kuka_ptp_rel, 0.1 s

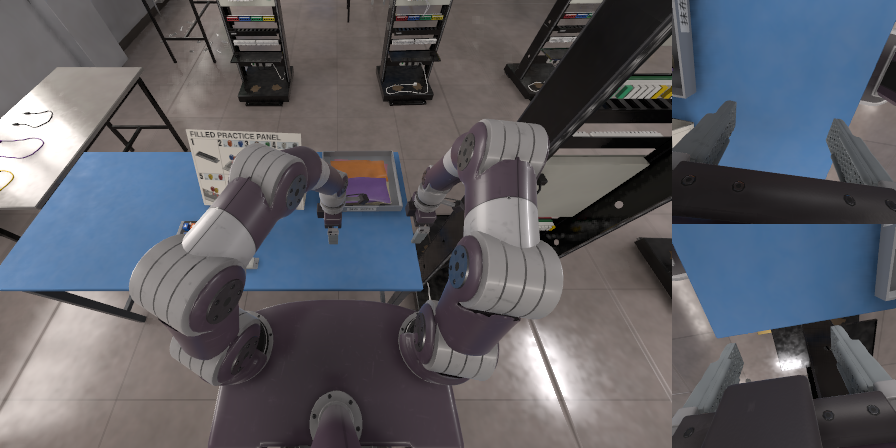R joints 10 20 42 90 0 28 -100, 424 -254 163, -1 0 -100, 100 0 -1, 94. L joints -27 17 56 70 -1 36 118, 422 7 163, 2 0 -100, -100 0 -2, 94. Torso joints 776. Base. Camera 12 -1 857, 52 0 -86, 0 -100 0

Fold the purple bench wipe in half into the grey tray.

R: PTP_REL {A1 0.83, A2 -1.55, A3 0.65, A4 1.79, A5 -0.04, A6 -0.88, A7 -0.79}
L: PTP_REL {A1 -0.50, A2 -2.02, A3 0.96, A4 2.06, A5 0.01, A6 -0.99, A7 0.50}
